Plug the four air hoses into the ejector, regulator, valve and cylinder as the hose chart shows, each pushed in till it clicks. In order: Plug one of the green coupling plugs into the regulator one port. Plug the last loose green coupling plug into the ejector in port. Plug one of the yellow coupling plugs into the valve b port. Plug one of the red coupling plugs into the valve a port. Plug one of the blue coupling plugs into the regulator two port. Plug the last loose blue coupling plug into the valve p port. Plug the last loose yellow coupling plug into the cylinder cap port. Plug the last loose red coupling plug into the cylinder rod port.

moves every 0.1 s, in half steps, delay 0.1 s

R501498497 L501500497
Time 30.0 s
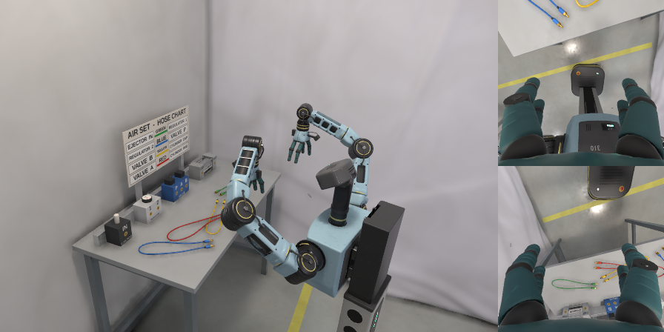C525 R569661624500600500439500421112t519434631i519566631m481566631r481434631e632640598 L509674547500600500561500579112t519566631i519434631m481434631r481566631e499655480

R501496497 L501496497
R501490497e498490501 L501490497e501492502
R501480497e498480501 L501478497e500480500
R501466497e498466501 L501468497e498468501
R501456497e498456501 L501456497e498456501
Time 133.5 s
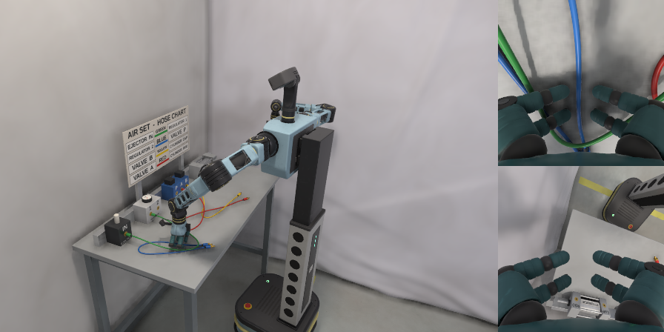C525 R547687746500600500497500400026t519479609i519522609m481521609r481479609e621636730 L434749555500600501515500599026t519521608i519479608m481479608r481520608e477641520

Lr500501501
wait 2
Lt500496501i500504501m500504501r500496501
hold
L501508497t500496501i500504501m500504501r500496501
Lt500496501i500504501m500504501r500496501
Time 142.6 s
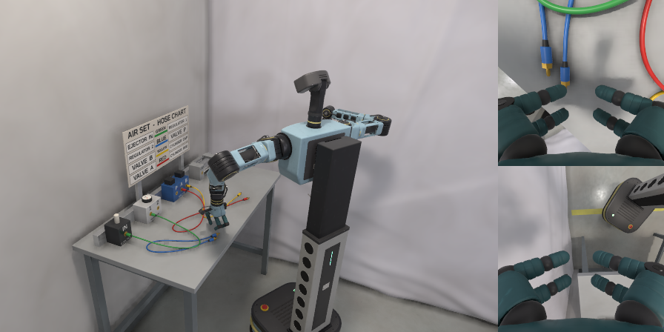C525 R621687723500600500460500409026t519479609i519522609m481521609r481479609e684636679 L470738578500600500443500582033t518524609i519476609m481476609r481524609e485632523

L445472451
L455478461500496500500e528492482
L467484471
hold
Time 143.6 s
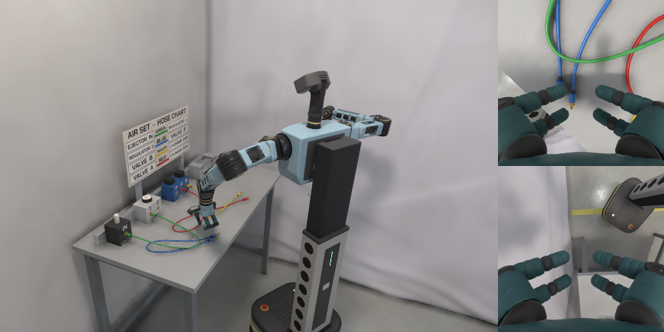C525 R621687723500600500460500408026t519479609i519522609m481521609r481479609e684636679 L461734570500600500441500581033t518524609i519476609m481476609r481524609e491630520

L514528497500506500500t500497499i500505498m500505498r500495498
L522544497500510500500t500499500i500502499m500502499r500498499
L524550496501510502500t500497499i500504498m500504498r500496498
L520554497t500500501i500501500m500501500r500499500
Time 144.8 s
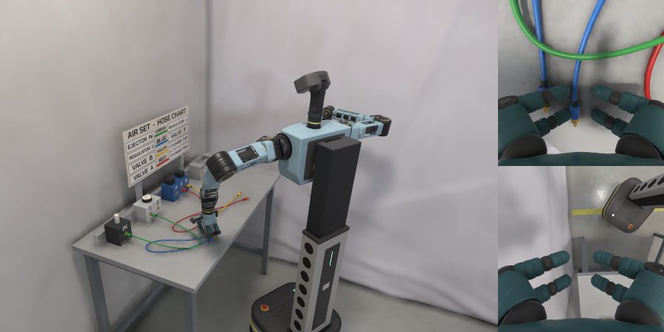C525 R621687723500600500460500408026t519479609i519522609m481521609r481479609e683636679 L463748574500600500439500579026t518521609i519479609m481479609r481521609e481635527

hold
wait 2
Li500500501
Lm500500501
Lt500496501i500504501m500504501r500496501
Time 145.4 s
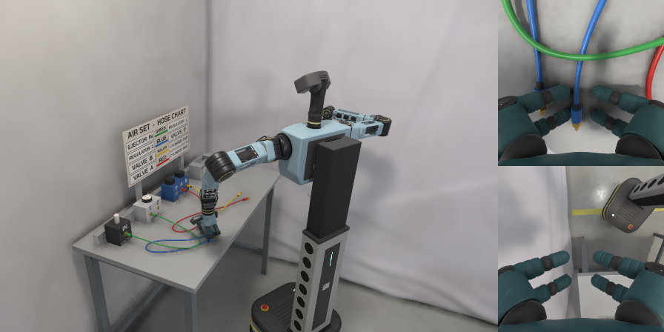C525 R621687723500600500460500409026t519479609i519522609m481521609r481479609e683636679 L463749574500600500439500579026t518521608i519479608m481479608r481521608e480635528

L501508497
L499512498t500496501i500504501m500504501r500496501
L499514498t500495501i500504501m500504501r500496501
Li500504501m500504501r500496501
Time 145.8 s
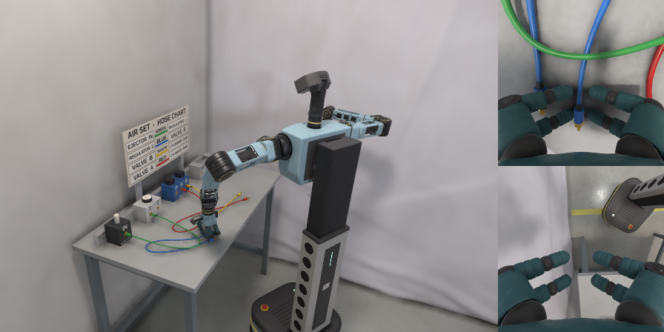C525 R621687723500600500460500408026t519479609i519522609m481521609r481479609e684636679 L463749574500600500439500579016t518516608i519484608m481484608r481516608e480636528

Lt500496501i500504501m500504501r500496501
Lt500496501i500504501m500504501r500496501
Lt500496501i500504501m500498501r500501501
Lt500496501i500504501
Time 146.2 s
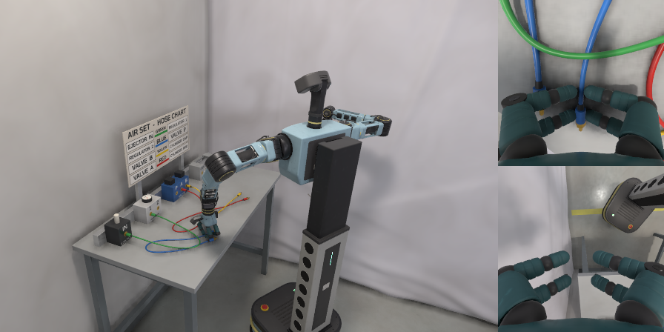C525 R621687723500600500460500409026t519479609i519522609m481521609r481479609e684636679 L463749574500600500439500579005t518510608i519489608m481487608r481513608e480636528

Lt500496501i500504501
hold
Lt500499499i500503498m500503499r500497499
Lt500493495i500512491m500513492r500487492
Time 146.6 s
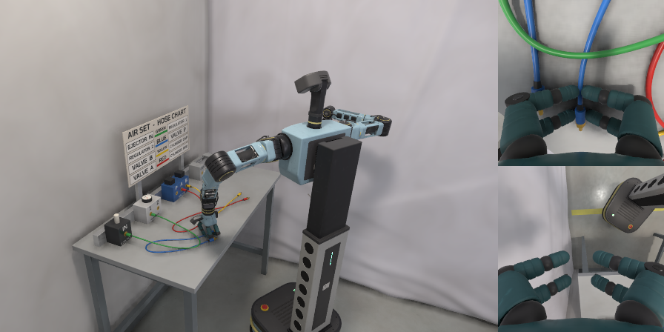C525 R621687723500600500460500409026t519479609i519522609m481521609r481479609e684636679 L463749574499600500439500579002t518508608i519490608m481485608r481513608e480636528

Lt500488490i500519483m500520484r500481484
Lt500487489i500520482m500520483r500480483
hold
hold
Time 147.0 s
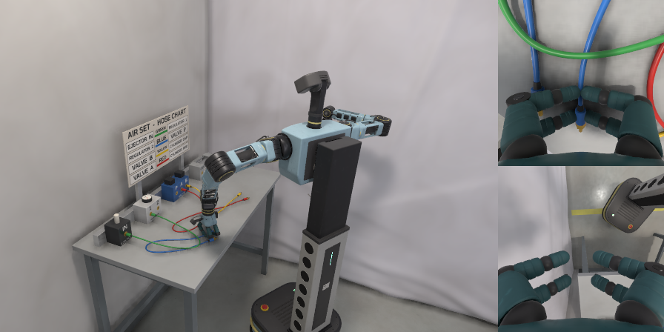C525 R621687723500600500460500409026t519479609i519522609m481521609r481479609e684636679 L463749574500600500439500579000t518507607i519492607m481488606r481511606e480636528

L501494496
L499474496500498500500
L494442500501492502500e537484466
L490414508501480502500
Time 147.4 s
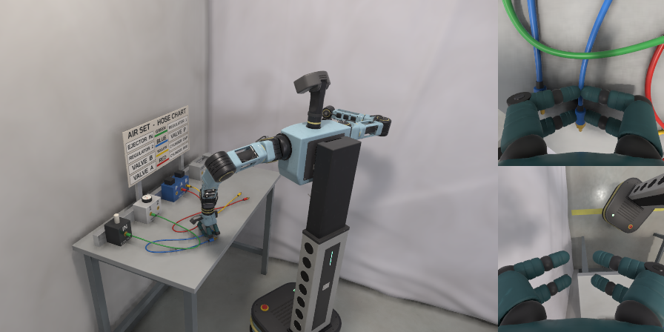C525 R621687723500600500460500408026t519479609i519522609m481521609r481479609e684636679 L463747574500600500439500579000t518507607i519492607m481488606r481511607e480635527

L475404519500456500500
L460408531502432499500
L453422535502422499500
L452434533500424500500
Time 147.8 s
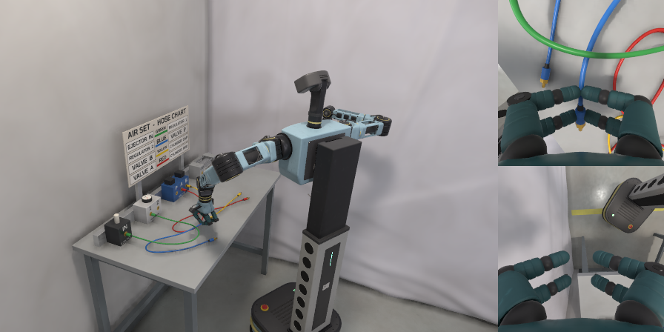C525 R621687723500600500460500409026t519479609i519522609m481521609r481479609e684636679 L457730578499600500417499555000t518507607i519492607m481488606r481511607e487633522

L462450526500440500500
L474466517500458500500
L486480509500476500500
hold
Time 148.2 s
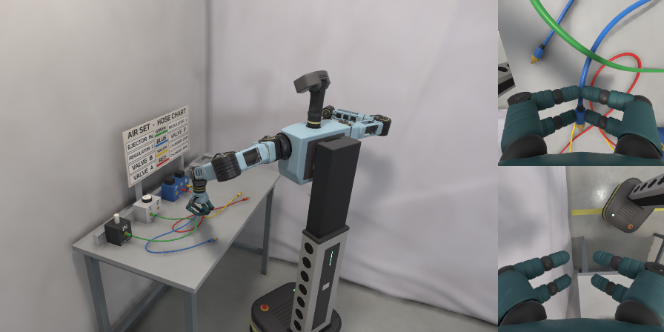C525 R621687723500600500460500408026t519479609i519522609m481521609r481479609e683636679 L452724582500600500405500530000t518507607i519493607m481488606r481511607e486633523

hold
hold
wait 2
L494500506500486500500e496510501
L483500512501468502500
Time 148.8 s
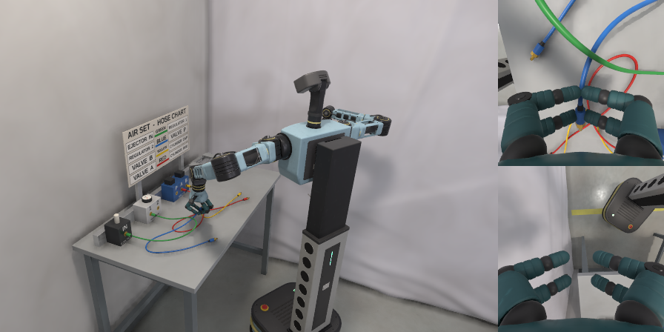C525 R621687723500600500460500409026t519479609i519522609m481521609r481479609e684636679 L451723582500600500404500528000t518507607i519493607m481488606r481511607e486633523

L470500523501442504500
L459500529501420504500
L453500535499406504500
L449500536499402504500
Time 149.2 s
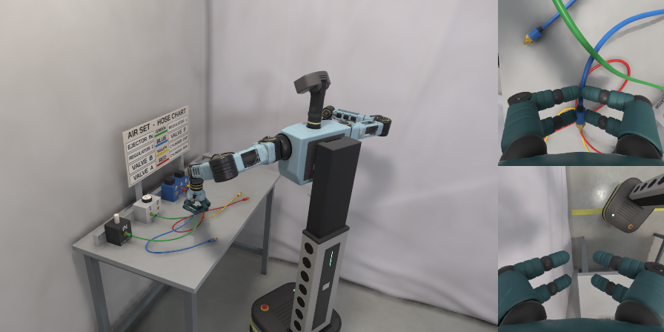C525 R621686723500600500460500409026t519479609i519522609m481521609r481479609e683636679 L446724586498600500400498493000t518507607i519493607m481488606r481511607e481636527

L448502539499400504500
L444506540499400504500
L438514542499400503500
L434522542499402503500
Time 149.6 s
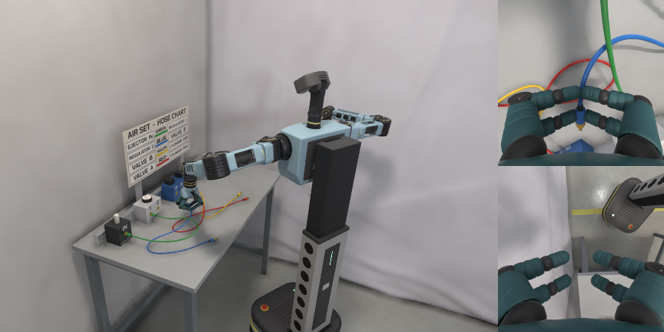C525 R621687723500600500460500408026t519479609i519522609m481521609r481479609e683636679 L437724592497600498421496439000t518507607i519493607m481488606r481511607e473638535

L433536540497420503500
L434548535497440503500
L436556530497462503500e463518578
L441556525498478505500e468518579
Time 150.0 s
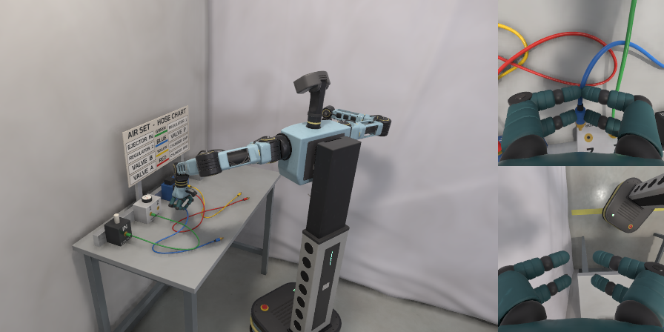C525 R621687723500600500460500408026t519479609i519522609m481521609r481479609e684636679 L425731599499600495455495411000t518507607i519493606m481488606r481511607e465642549

L444544521498488505500
L450530519
L457518517
L467510514497500503500
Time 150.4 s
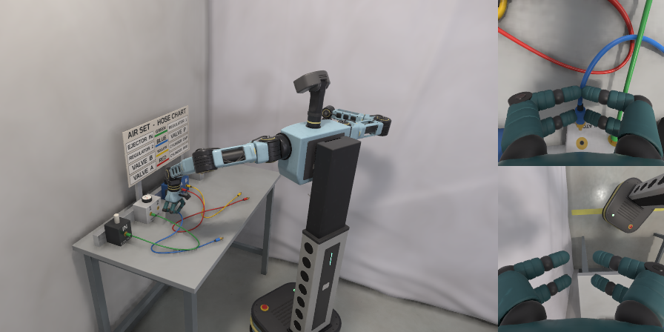C525 R621687723500600500460500408026t519479609i519522609m481521609r481479609e684636679 L416738603498600493462493408000t518507607i519493606m481488606r481511607e462645560

L479504507
hold
hold
hold
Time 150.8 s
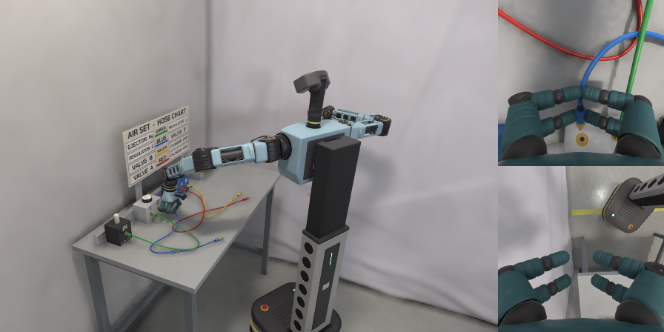C525 R621687723500600500460500408026t519479609i519522609m481521609r481479609e684636679 L412739604497600492462491408000t518507607i519493606m481488606r481511607e461646563

hold
L492498501501502502500
L482498502
L474498505
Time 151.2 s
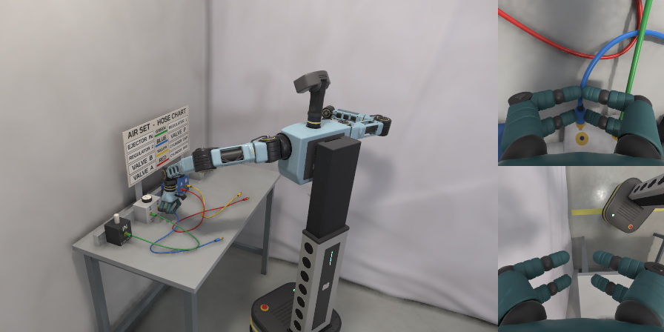C525 R621687723500600500460500409026t519479609i519522609m481521609r481479609e684636679 L411739605496600492462491408000t518507607i519493606m481488606r481511607e461646564

L474498505500502500500
L479498507
L481498506
L483498506
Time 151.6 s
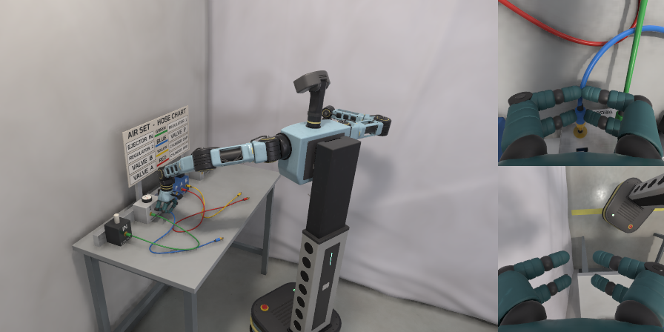C525 R621687723500600500460500408026t519479609i519522609m481521609r481479609e684636679 L407739606497600492461491408000t518507607i519493606m481488606r481511607e461647567

L485498505
hold
L492500503
hold
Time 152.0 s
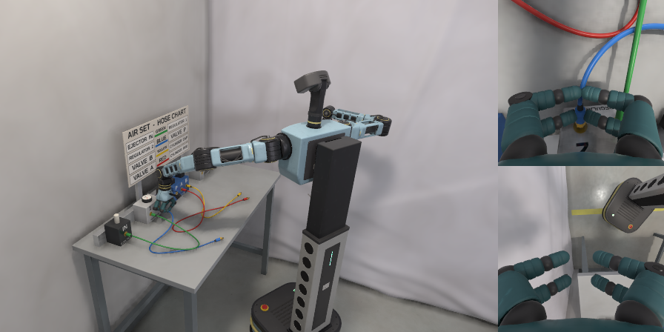C525 R621687723500600500460500408026t519479609i519522609m481521609r481479609e684636679 L405739606496600492461491408000t518507607i519493606m481488606r481510607e460648570

hold
hold
L492500503
L487500505
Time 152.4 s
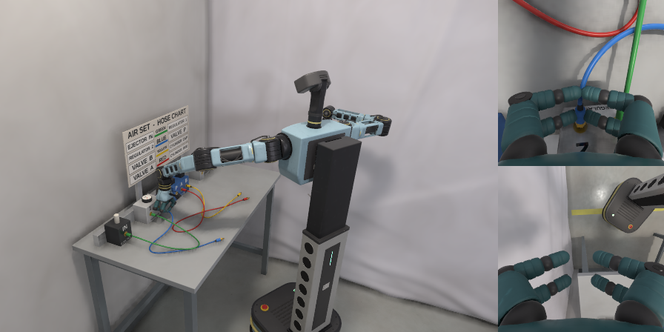C525 R621687723500600500460500408026t519479609i519522609m481521609r481479609e684636679 L405739606496600492461491408000t518507607i519493606m481488606r481510607e460648570

L481500506
L479500507
L481500506
L485500505
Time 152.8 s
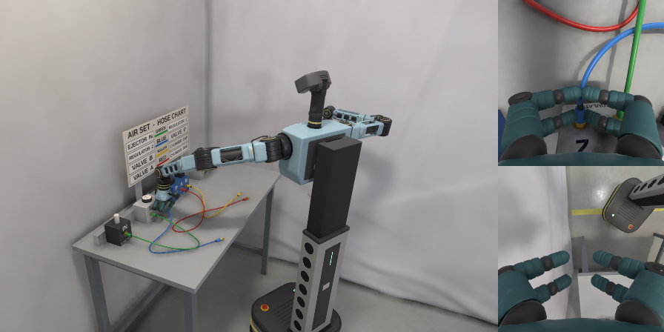C525 R621687723500600500460500408026t519479609i519522609m481521609r481479609e684636679 L403739607496600492461491408000t518507607i519493606m481488606r481510607e461650573

hold
hold
hold
L492500501
L499500498
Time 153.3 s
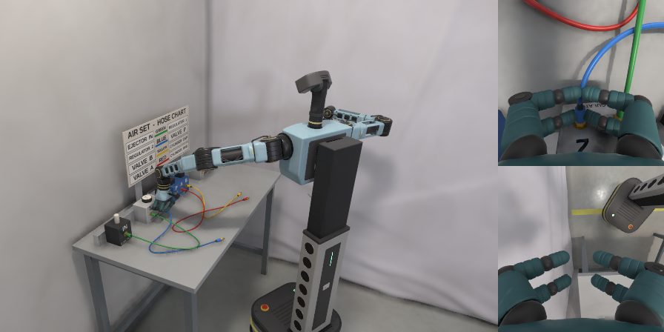C525 R622687723500600500460500408026t519479609i519522609m481521609r481479609e684636679 L403739607496600492461491408000t518507607i519493606m481488606r481510607e461650573

L503500497
L505500496
L506500498
hold
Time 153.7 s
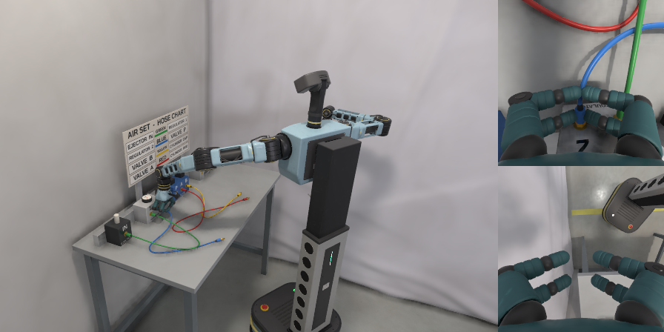C525 R621687723500600500460500409026t519479609i519522609m481521609r481479609e683636679 L403739607496600492461491408000t518507607i519493606m481488606r481510607e460649571

hold
hold
L502500499
L501500497502500499500t500493494i500511490m500514490r500487489
L499498498t500505499i500498498m500502498r500499497
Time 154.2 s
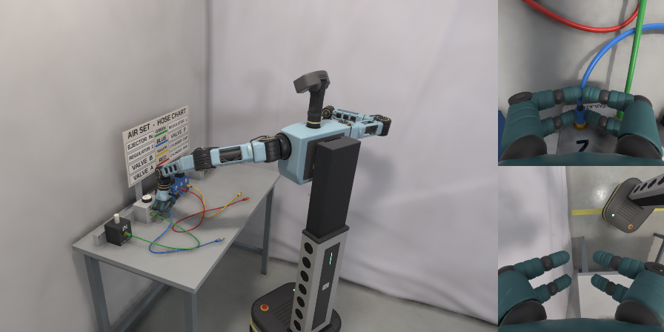C525 R621687723500600500460500408026t519479609i519522609m481521609r481479609e684636679 L404739607496600492461491408000t518507607i519493606m481488606r481511607e460649571

L499494498502500499500t500513502i500487502m500492502r500509502
L501480497502500499500t500514503i500485503m500491502r500511502
L507462496t500512503i500486503m500490503r500511503
L520442489504504499500t500504501i500493501m500495501r500506501
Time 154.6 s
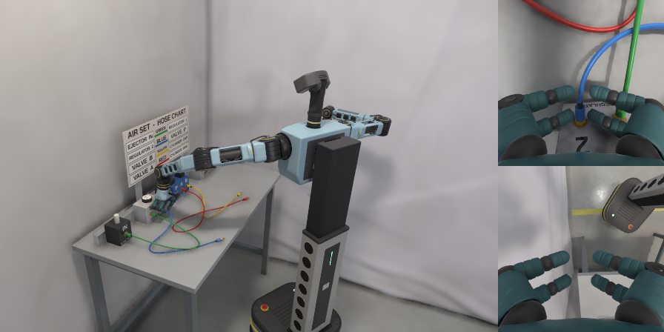C525 R621687723500600500460500408026t519479609i519522609m481521609r481479609e684636679 L404737607496600493461493408024t518521609i519481609m481480608r481520609e460647569

L535430479503510497500i500498500r500502500
L556424466501522497500r500499500
L574426451501536497500i500501500m500501500
L584436435501564497500
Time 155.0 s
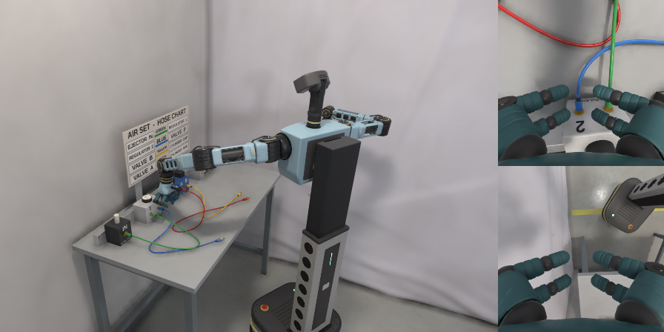C525 R621687723500600500460500408026t519479609i519522609m481521609r481479609e684636679 L411725602496600495451494413027t518521609i519479609m481478609r481521609e463641554

L586448424501592497500
L578466420501614496500
L570478421501624496500
L561488424498628494500e563492424
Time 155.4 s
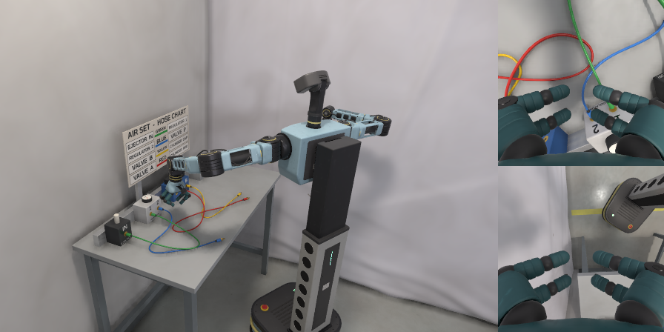C525 R621687723500600500460500409026t519479609i519522609m481521609r481479609e684636679 L424718590495600498411495454026t518521609i519479609m481479609r481521609e473638535

L555494426499628496500e560494433
L551498427499630496500e561494437
L549500428499630496500e561492443
L551502426499630496500e563492449
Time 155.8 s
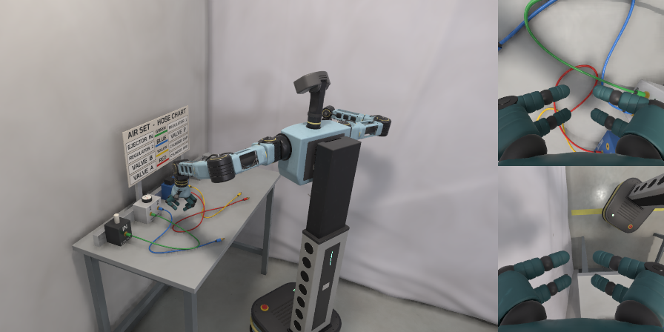C525 R621687723500600500460500409026t519479609i519522609m481521609r481479609e683636679 L432717579496600501402496518026t518521609i519479609m481479609r481521609e481637527

L552506423497628497500e566490452
L556514417497620497500
L556522417497606497500
L552528423497580497500
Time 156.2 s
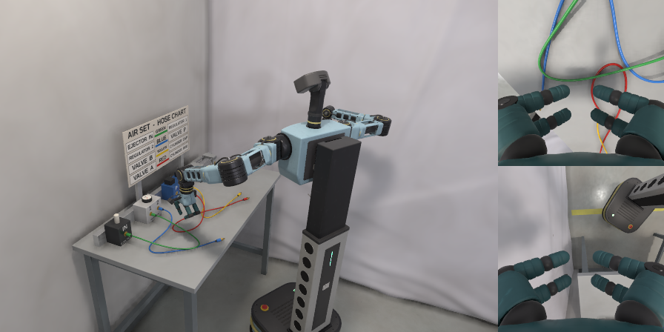C525 R621687723500600500460500408026t519479609i519522609m481521609r481479609e683636679 L442720565498600501444498583026t518521609i519479609m481479609r481521609e495634517

L545532434497554499500
L536528450497532499500e535492484
L526522464497518499500e522496490
L514512478e511502496
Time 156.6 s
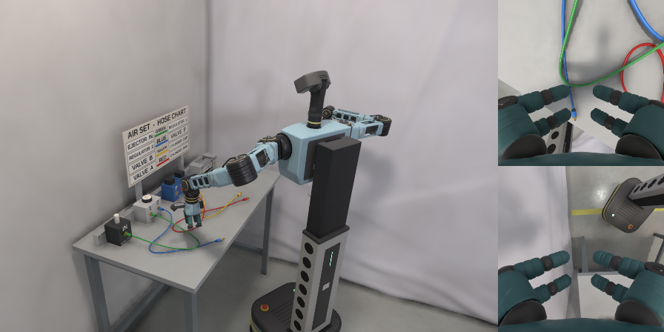C525 R621686723500600500460500409026t519479609i519522609m481521609r481479609e684636679 L448724556499600501466499594026t518521609i519479609m481479609r481521609e500632514

hold
hold
hold
hold
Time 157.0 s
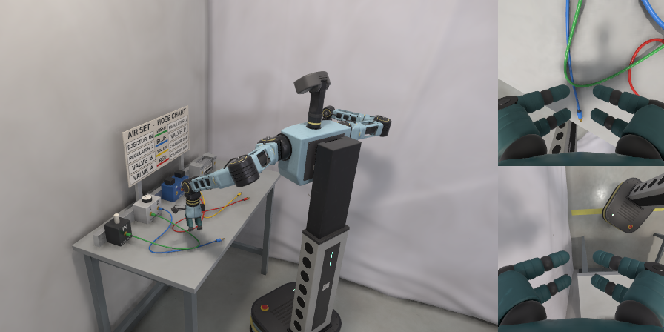C525 R621687723500600500460500409026t519479609i519522609m481521609r481479609e683637679 L449725554500600500468500595026t518521609i519479609m481479609r481521609e502632514

L516508503500498500500
L532516506500494500500
L554526511500488500500
L571532516502482499500e517500494
L575534516502482499500e517500494
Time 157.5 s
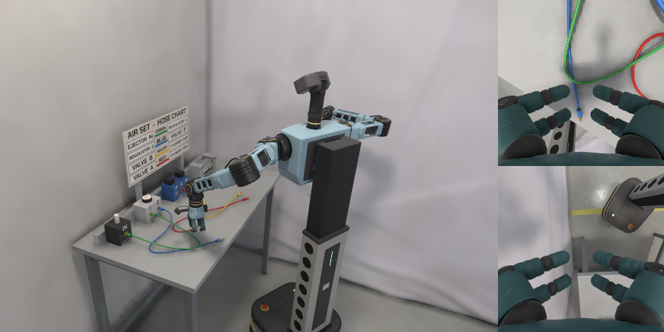C525 R621686723500600500460500409026t519479609i519522609m481521609r481479609e683637679 L453727555500600500465500594026t518521609i519479609m481479609r481521609e503631513

L569530516502482499500e515504495
L553524512500486500500
L537516509
L520510504
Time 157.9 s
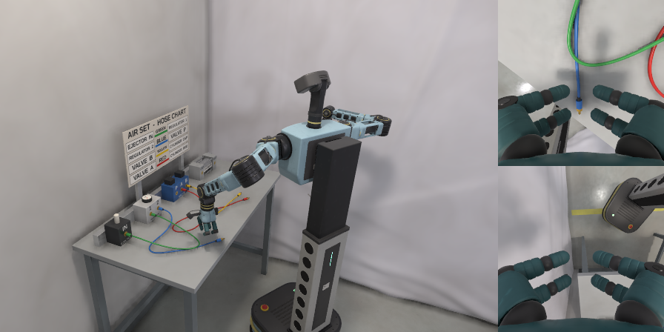C525 R621687723500600500460500408026t519479609i519522609m481521609r481479609e684636679 L466733558499600500455500589026t518521609i519479609m481479609r481521609e506632512

L511504501499498498500
hold
hold
L500500500
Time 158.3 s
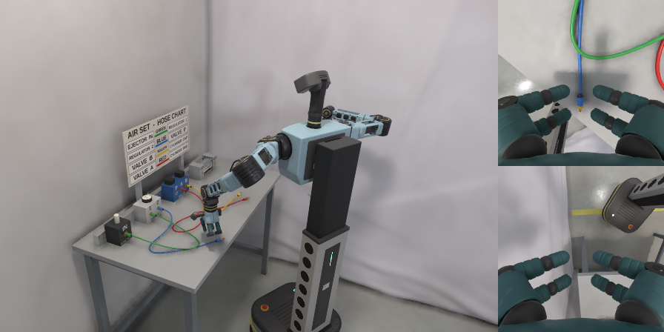C525 R621687723500600500460500408026t519479609i519522609m481521609r481479609e683636679 L467734558500600500454500589026t518521609i519479609m481479609r481521609e506632512

hold
hold
hold
L498502501
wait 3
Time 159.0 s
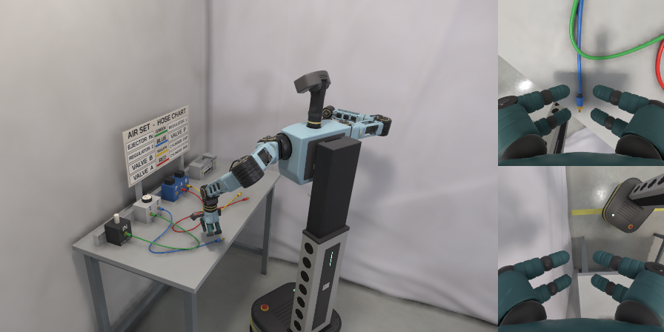C525 R621687723500600500460500408026t519479609i519522609m481521609r481479609e684636679 L467734558500600500454500589026t518521609i519479609m481479609r481521609e505632512

hold
L507514502
L515530506
L520546510
L522552509
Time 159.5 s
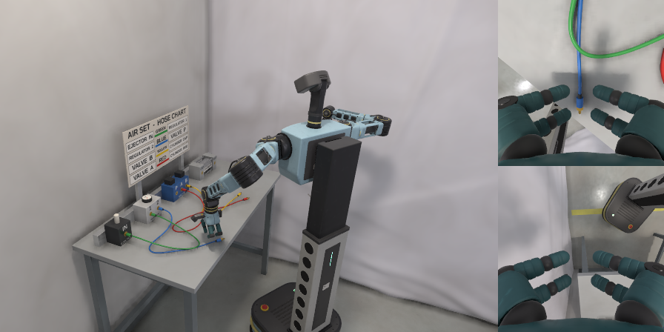C525 R621687723500600500460500408026t519479609i519522609m481521609r481479609e684636679 L469737559500600500454500589026t518521609i519479609m481479609r481521609e504632513

L518552509503498501500e458506519
L513548506e450502526
L507542502e452496525
L503532501500500500500e461502522
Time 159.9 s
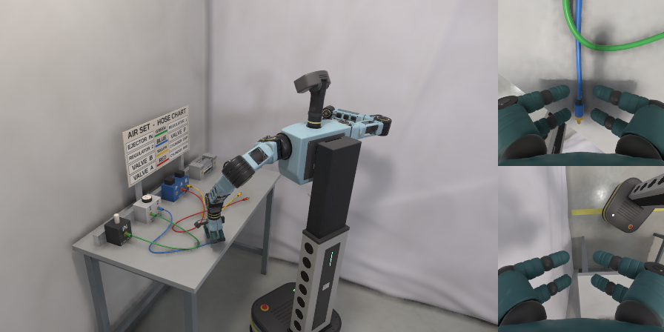C525 R621687723500600500460500408026t519479609i519522609m481521609r481479609e684636679 L471747560500600501453499588026t518521609i519479609m481479609r481521609e495634517

L502520499e475502515
hold
hold
Lm500499501r500501501
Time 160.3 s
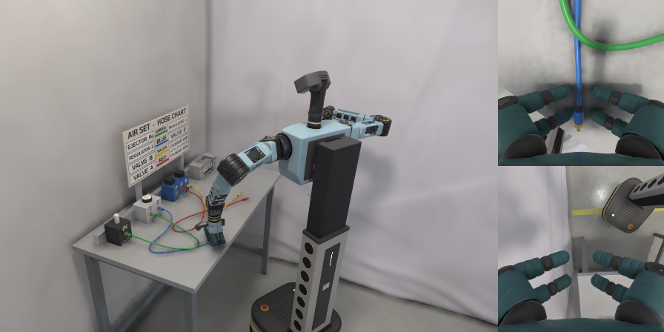C525 R621687723500600500460500409026t519479609i519522609m481521609r481479609e683636679 L471749560500600500453500588025t518521608i519480608m481480608r481520608e492634518

Li500499501
hold
L501508497t500496501i500504501m500504501r500496501
L501510497
L499512498t500496501i500504501m500504501r500496501e484498510
L499514498t500496501i500504501m500504501r500496501e479498513
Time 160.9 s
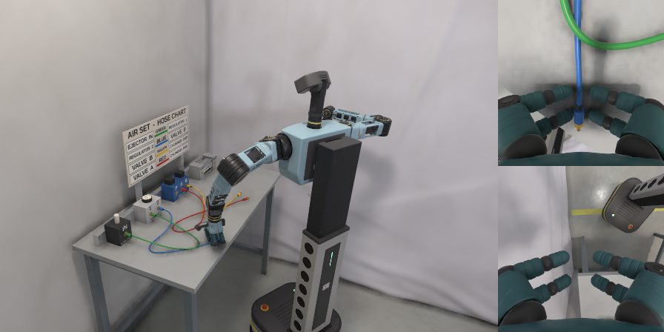C525 R621687723500600500460500408026t519479609i519522609m481521609r481479609e684636679 L472749561499600500453499588017t518517608i519483608m481483608r481517608e492633519

Lt500496501i500504501m500504501r500496501e481500513
L499514496t500496501i500504501r500496501
L499514496t500496502i500503502m500499502r500499502
Lt500497502i500503502m500498502r500502502
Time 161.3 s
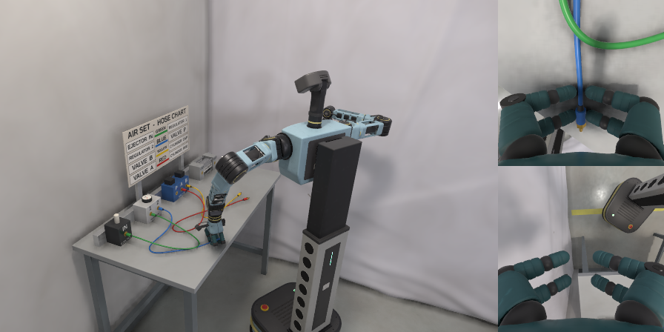C525 R621687723500600500460500408026t519479609i519522609m481521609r481479609e684636679 L472749561499600501454499589008t518512607i519488607m481486607r481513607e490633519

Lt500497502i500503502
Lt500497502i500503502
Lt501497502i500504502
Lt501501501i500499501r500501501
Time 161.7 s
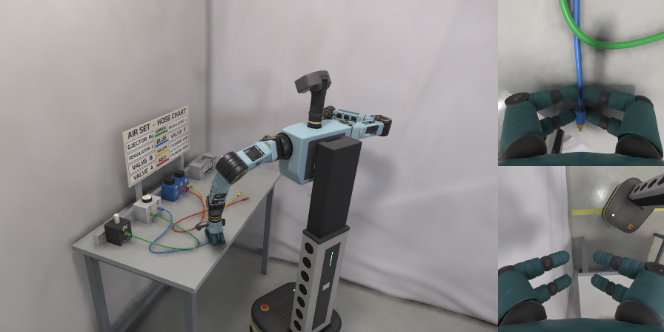C525 R621687723500600500460500409026t519479609i519522609m481521609r481479609e684636679 L472749561499600500454499589002t518508608i519490608m481486607r481514608e490633519

Lt501496497i500508494m500508495r500491495
Lt500491492i500515487m500516488r500483488
Lt500487489i500520481m500521482r500479482
Li500519483m500520484r500481484
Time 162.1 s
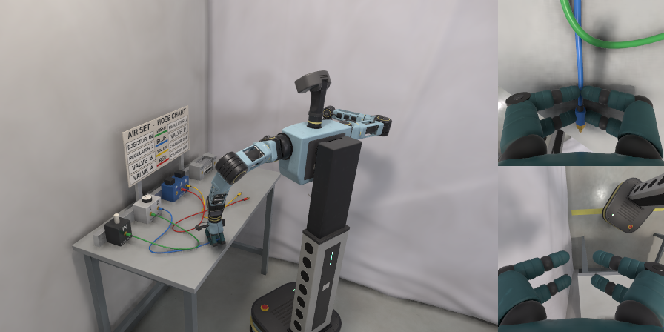C525 R621687723500600500460500408026t519479609i519522609m481521609r481479609e684636679 L472749561499600500453499589000t519507606i519492606m481488606r481511606e490633520

hold
L499508496m500519485
L499496496e497492503
L499478496e501474502
L497448499m500519484e522462490
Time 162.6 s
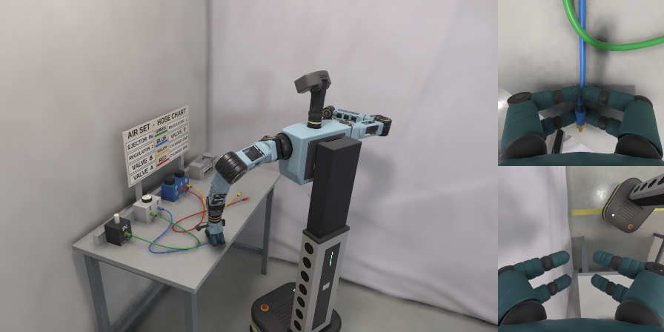C525 R621687723500600500460500408026t519479609i519522609m481521609r481479609e684636679 L472749560500600500453500588000t519507606i519493606m481488607r481511606e490631520

L498422505500496500500e543456479
L492408526500476500500e545468478
L486404547500456500500m500520482e535482484
L477408569500436500500e516502490
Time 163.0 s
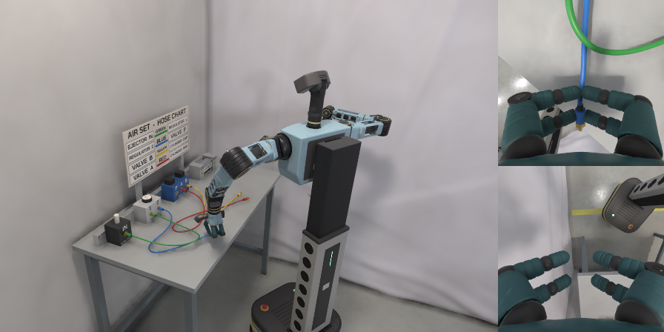C525 R621686723500600500460500409026t519479609i519522609m481521609r481479609e683636679 L470735564500600500444500583000t519507606i519493607m481488607r481511606e497626517

L473416581500426500500e496518499
L472428579500426500500
L475438570502434499500
L482454553502450499500
